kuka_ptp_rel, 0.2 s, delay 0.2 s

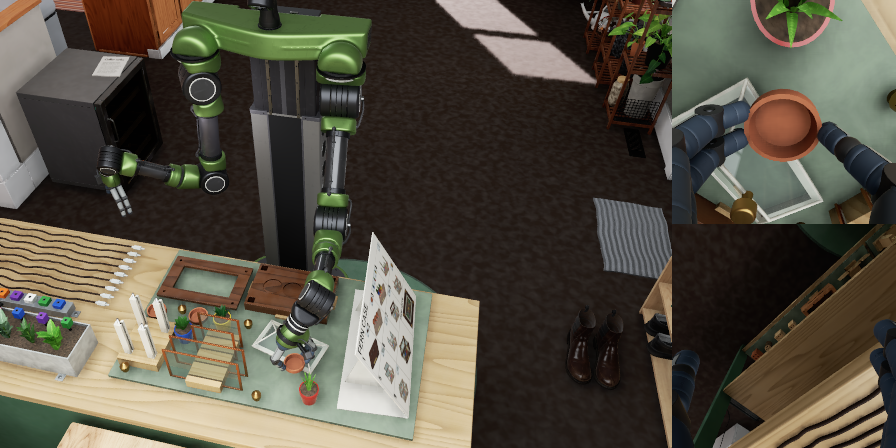R joints 61 -4 125 -37 -101 -125, 197 -558 888, 0 0 -100, 63 78 0, 126, tips 0 -75 146, 12 74 147, -12 74 147. L joints 6 36 71 32 -82 127, 718 227 904, 1 0 -100, 65 -76 1, 50, tips 0 34 145, 12 -33 146, -12 -34 147. Torso joints 600. Base. Camera 1598 513 2301, -71 -14 -69, -21 98 1

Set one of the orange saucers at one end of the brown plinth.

L: PTP_REL {A1 0.79, A2 -6.28, A3 10.32, A4 -0.42, A5 -3.03, A6 2.73}
L: GRIP(34.8)
